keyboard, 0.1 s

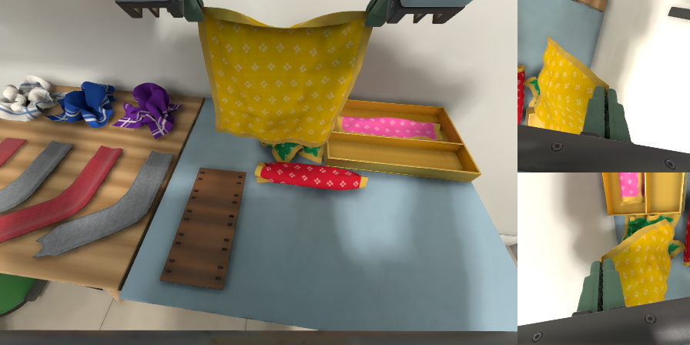R 137 93 294, 7 75 65, -4 66 -75, 2. L -78 91 304, 8 75 66, 4 -66 75, 2. Base. Head 0 54. Camera 373, 0 81 58, 100 0 0

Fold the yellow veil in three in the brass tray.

R> d6 r3 w6 k1 x2 L> d4 r3 w2 k1 q1 x2
